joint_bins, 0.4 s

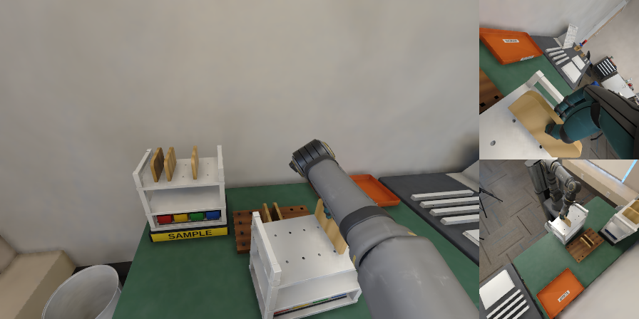R joints -2 -16 -7 108 -39 81 83, 356 -137 1055, 0 0 -100, 10 -99 0, 8, tips 13 27 104, 18 48 105, 3 48 105. Torso joints 443. Base. Camera 28 148 1438, 85 -10 -52, -12 -99 0

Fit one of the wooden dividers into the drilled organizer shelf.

128 129 124 127 132 126 118 0 128 128 128 128 129 128 128 128 128 128 128 128 128
